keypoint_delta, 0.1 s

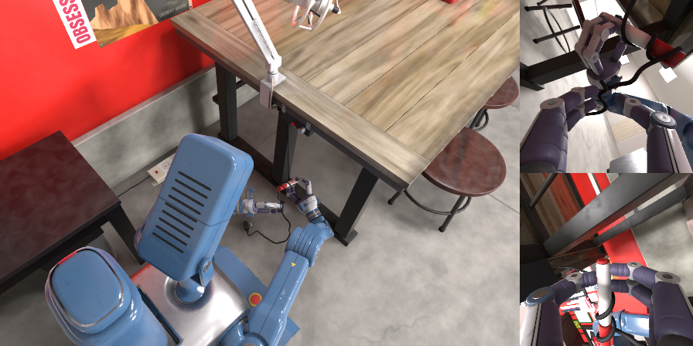R 176 1130 783, -46 -30 84, -53 84 1, 11, tips 0 -17 131, 12 11 131, -12 10 129. L 115 1183 683, 98 -17 -9, -19 -92 -35, 25, tips 0 22 145, 12 -19 146, -12 -21 148. Camera 1491, 3 81 58, 100 -3 0

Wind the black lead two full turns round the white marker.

R498501499496511501506491499t500524483i500482489m500483491 L482507527494496473499504474t500500500i500504499m500494501
